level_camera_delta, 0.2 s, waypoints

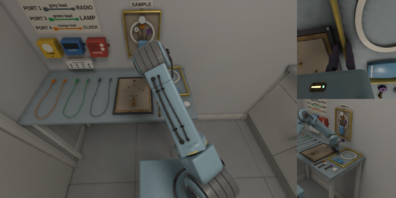R 51 649 678, -3 93 37, 100 0 9, 18. Camera 670, 0 78 62, 100 0 0

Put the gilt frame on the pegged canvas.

R500499500500500500482
